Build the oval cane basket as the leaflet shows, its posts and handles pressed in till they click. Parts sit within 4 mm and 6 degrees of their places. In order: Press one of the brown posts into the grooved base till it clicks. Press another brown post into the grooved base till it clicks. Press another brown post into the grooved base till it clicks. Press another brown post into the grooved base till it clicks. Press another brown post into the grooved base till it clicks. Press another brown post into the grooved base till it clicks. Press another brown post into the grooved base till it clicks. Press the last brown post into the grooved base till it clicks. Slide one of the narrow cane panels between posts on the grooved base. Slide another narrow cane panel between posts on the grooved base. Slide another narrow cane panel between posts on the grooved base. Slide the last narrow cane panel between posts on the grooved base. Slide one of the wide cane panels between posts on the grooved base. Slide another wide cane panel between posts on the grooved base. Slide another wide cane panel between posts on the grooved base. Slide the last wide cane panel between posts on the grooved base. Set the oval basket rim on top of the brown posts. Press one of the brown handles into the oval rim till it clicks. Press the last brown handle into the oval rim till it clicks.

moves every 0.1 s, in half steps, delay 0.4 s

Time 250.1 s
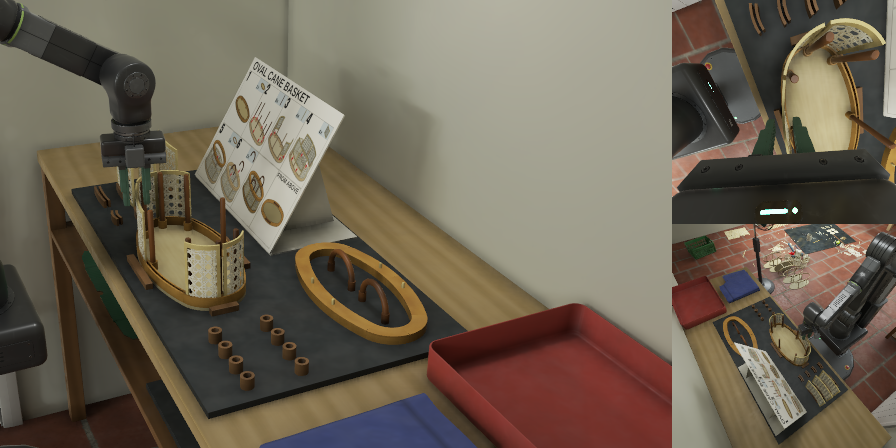C526 R415672628500600500596500528024e348558600

R463504614500488502500
R463504614500488500500
R462504611502488500500
R462504611502490500500
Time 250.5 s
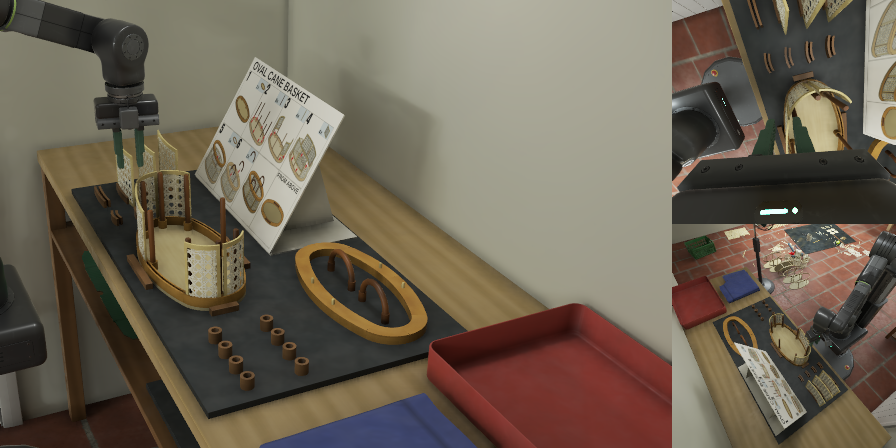C526 R409663648501600500594500533024e345558598

R464506610502490500500
R469510598502492502500
R474516580502496502500
R484524549
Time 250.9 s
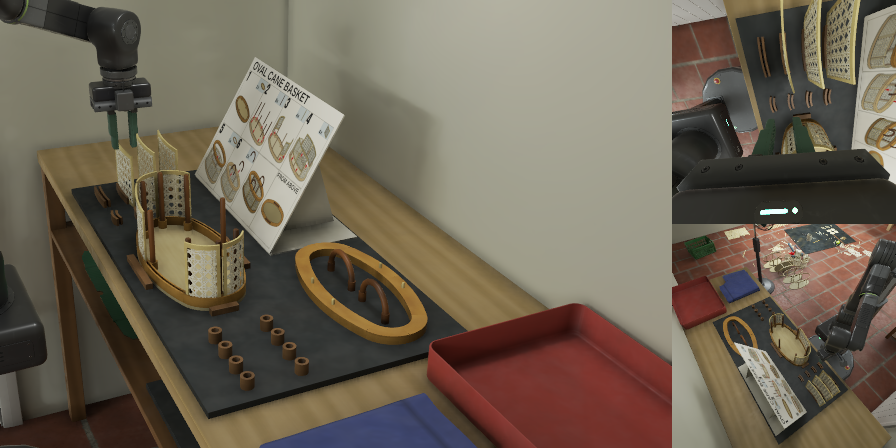C526 R400663673500600499591500542024e350559608

R495528518
R500518502
hold
R500498496500498500500
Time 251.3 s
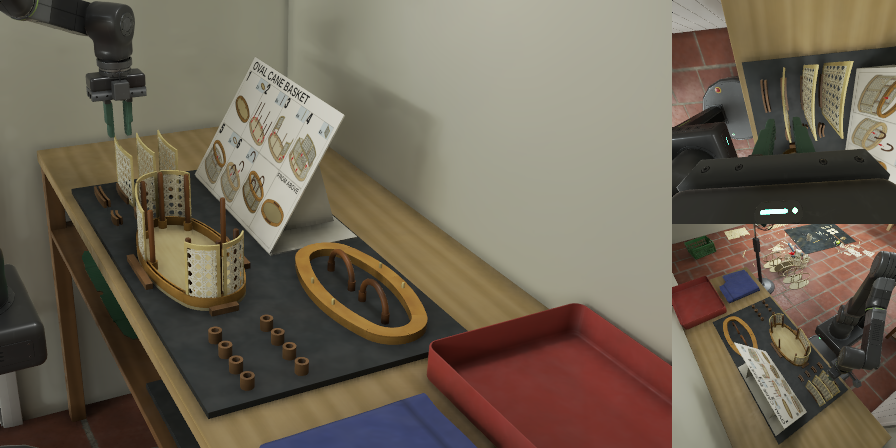C526 R394666693500600500589500546024e353562622

R500498496
hold
hold
hold
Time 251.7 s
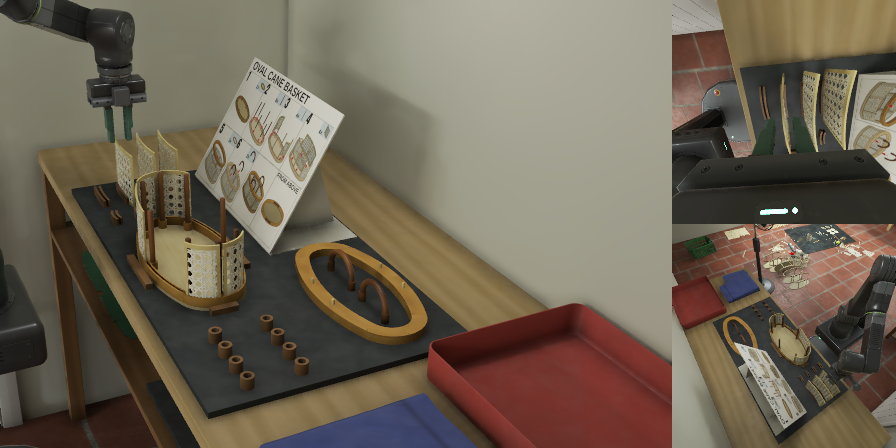C526 R394669694500600500589500546024e353563626

hold
R500498496
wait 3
R498518498
R500536498
R500546498
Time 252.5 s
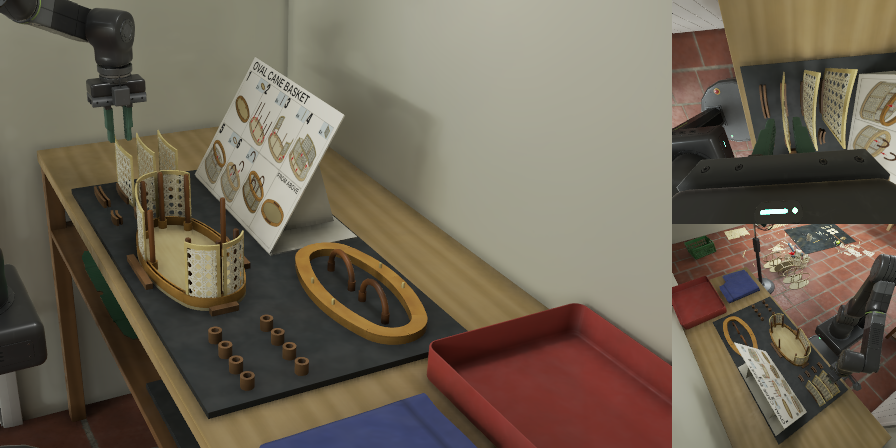C526 R394669693500600500588500547024e353563625

R500548498
R500538498
R500524498
R500512498
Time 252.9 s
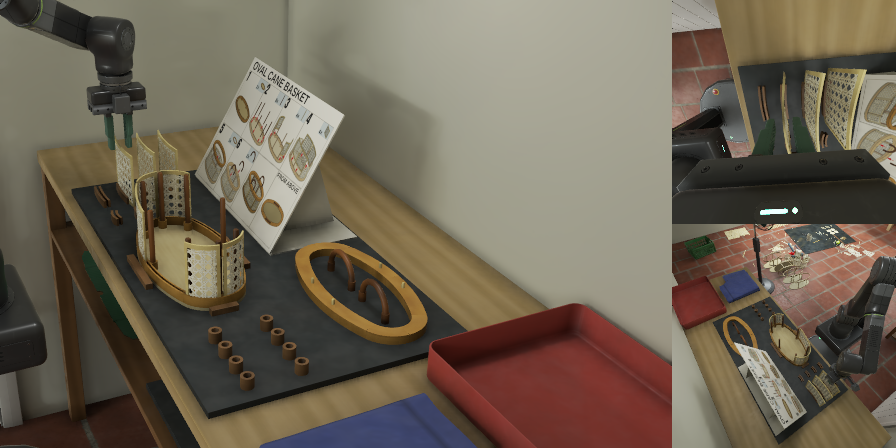C526 R394674693500600500588500547024e354563627

hold
hold
hold
R500498498500500500476
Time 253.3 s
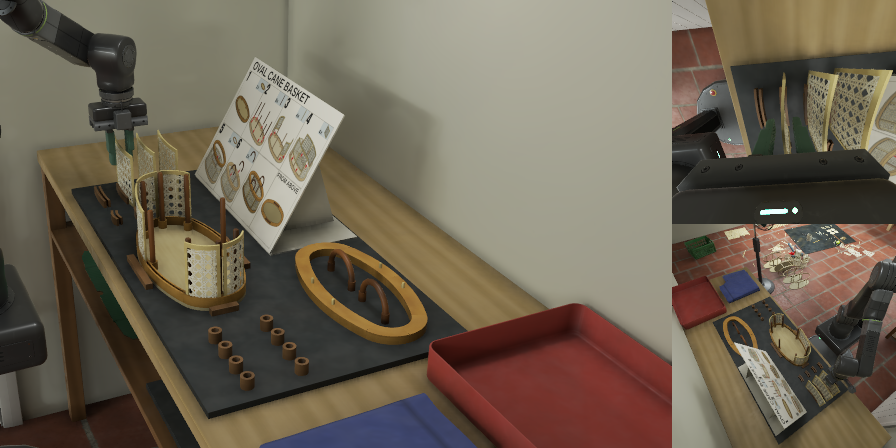C526 R394682693500600500588500547024e356565632

hold
hold
hold
hold
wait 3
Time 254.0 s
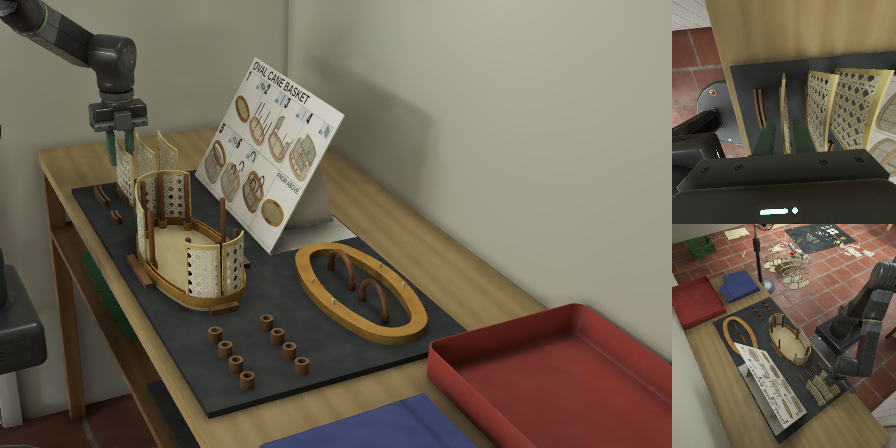C526 R394682693500600500588500547016e356565632

hold
hold
R498472498
R498442498
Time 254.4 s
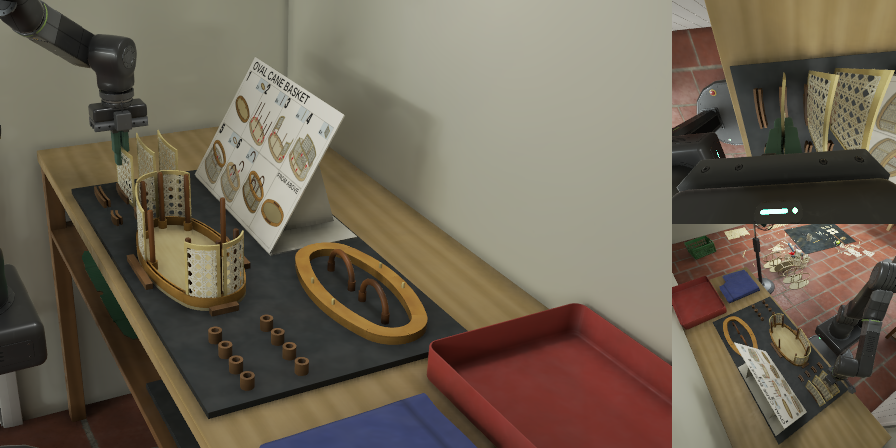C526 R394682693500600500588500547002e356565632

R500414496
R502400494
R510396473
R518404447500498500500
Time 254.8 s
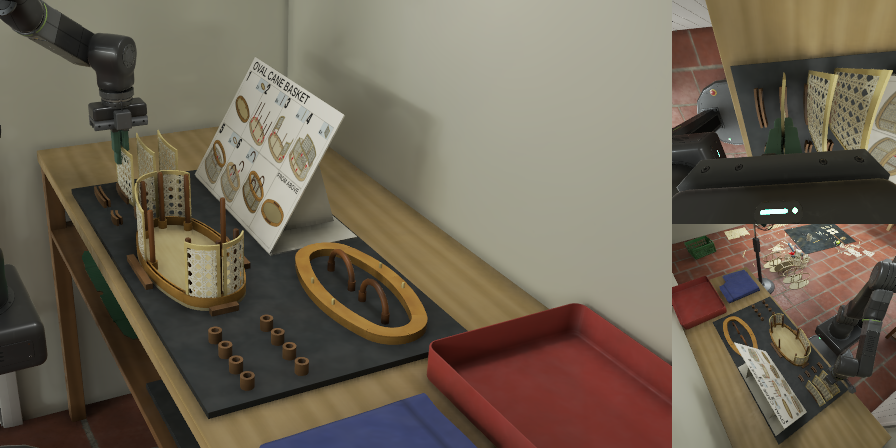C526 R394680693500600500588500547002e355565631

R530432420500496500500
R539458401500496500500
R542474393500494500500
R542480389498494500500
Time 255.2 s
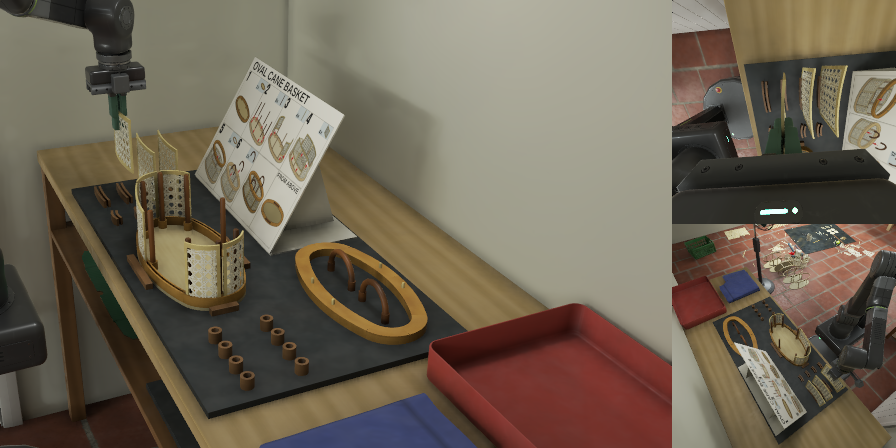C526 R395659691500600500588500547002e352561619

R542482389498494498500
R542482389498492498500
R542482389498492500500
R544482389498492500500
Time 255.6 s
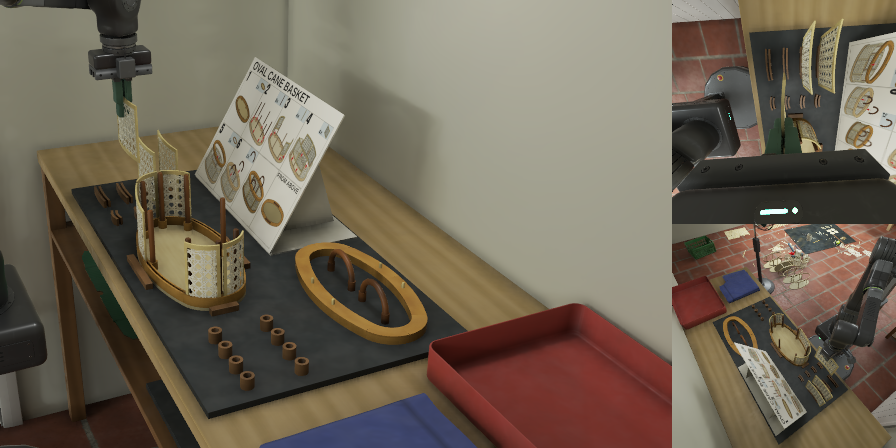C526 R402648671500600501587500550002e347558603

R544482389498492500500
R542482389498492500500
R542480389498494498500
R544482389498494498500
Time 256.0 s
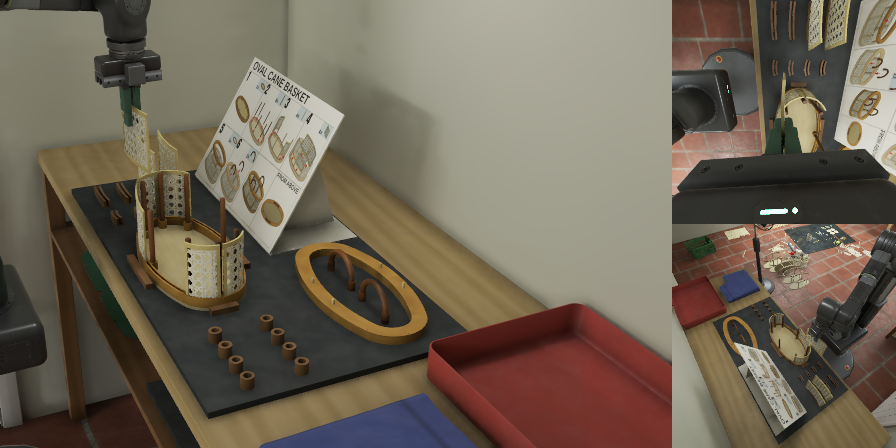C526 R412643646500600501584500555002e341558593

R544488389498494500500
R544500395498494500500
R534540416
R524580442
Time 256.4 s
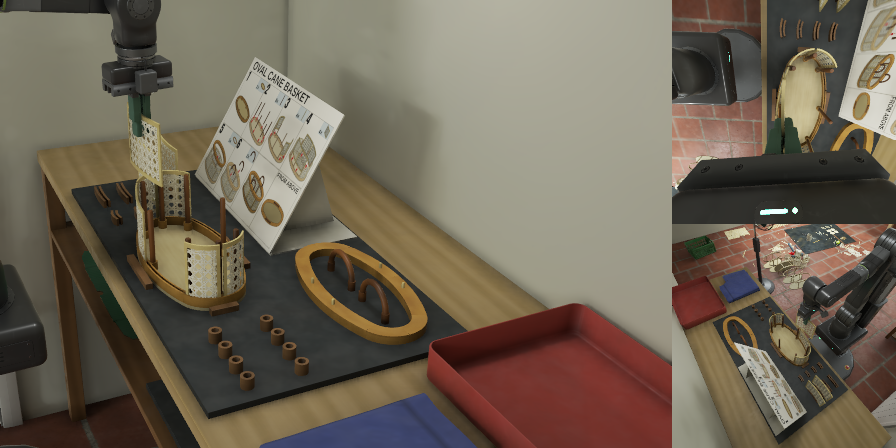C526 R421639622500600501581499559002e336558592

R514606469
R505616490498498500500
R500608500
R500590502
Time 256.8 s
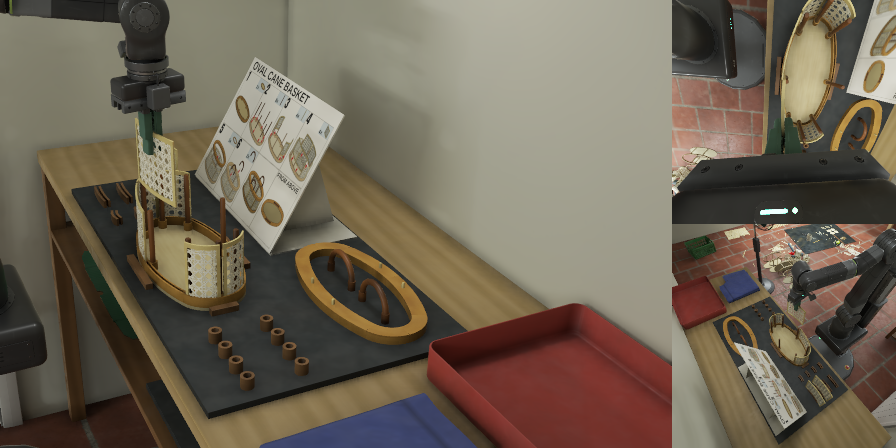C526 R430641600500600501578499562002e341558596

R498564500
R498540500
R498518500
R500504502
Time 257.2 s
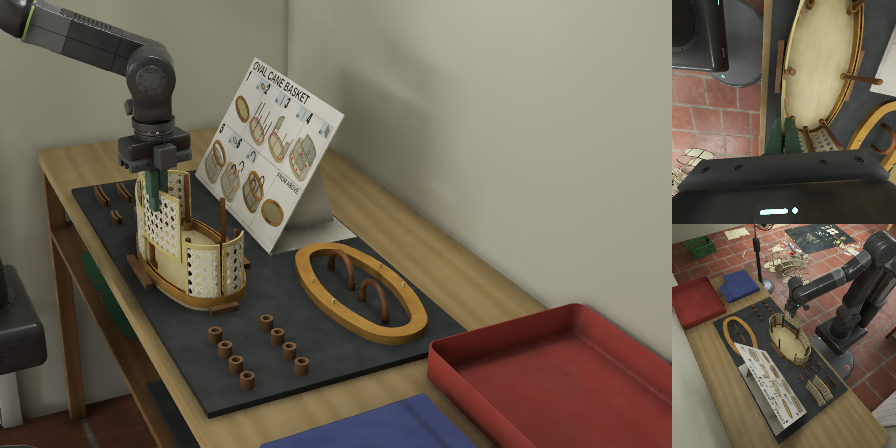C526 R432664596500600500578500563002e352559598

hold
hold
hold
hold
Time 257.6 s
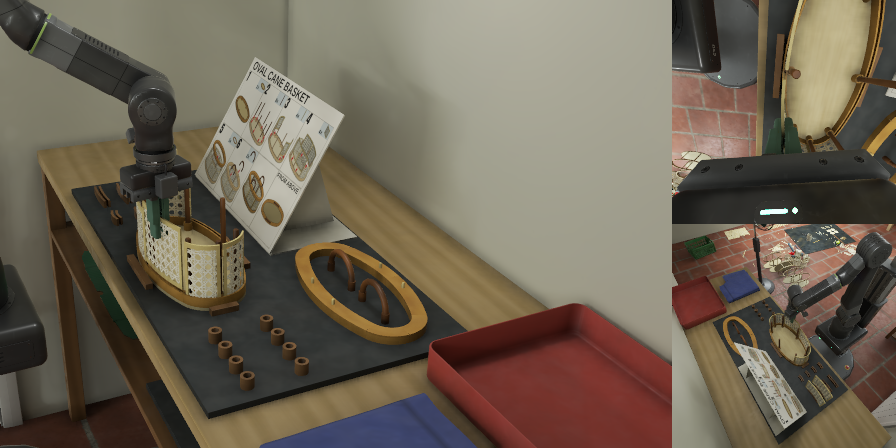C526 R431675596500600500578500563002e358559599

hold
R498500502
hold
hold
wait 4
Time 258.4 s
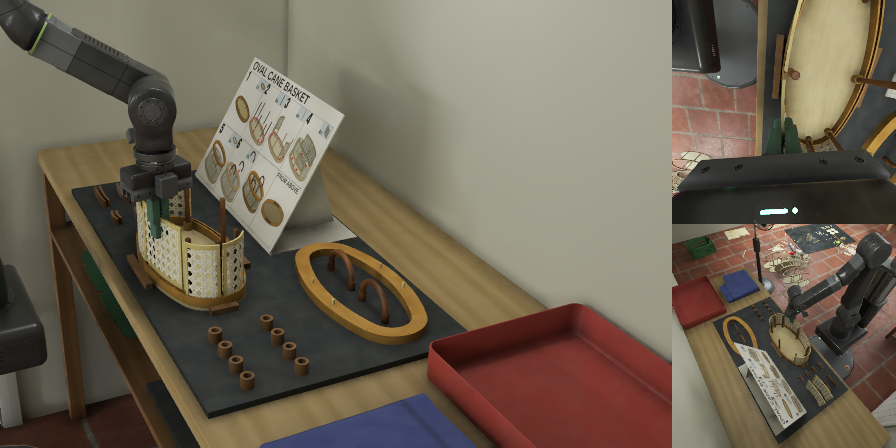C526 R431675596500600500578500563002e358559599

hold
R500504502
R500508502
R500510500
R500510500
R498510500
R498510500
R498510500
R500510502
